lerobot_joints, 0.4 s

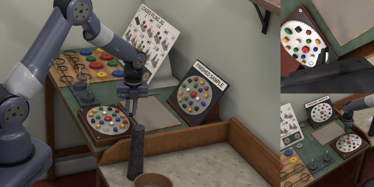R joints 30 44 82 0 53 -60, 483 -240 77, 0 0 -100, 51 -86 0, 14. Torso joints 505. Camera -943 -818 972, 83 32 -47, 39 -92 7
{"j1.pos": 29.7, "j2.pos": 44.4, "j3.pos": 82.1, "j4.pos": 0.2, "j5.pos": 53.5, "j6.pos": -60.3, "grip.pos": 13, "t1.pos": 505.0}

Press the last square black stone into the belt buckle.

{"j1.pos": 30.1, "j2.pos": 34.9, "j3.pos": 100.4, "j4.pos": 0.0, "j5.pos": 45.0, "j6.pos": -71.9, "grip.pos": 0, "t1.pos": 505.0}
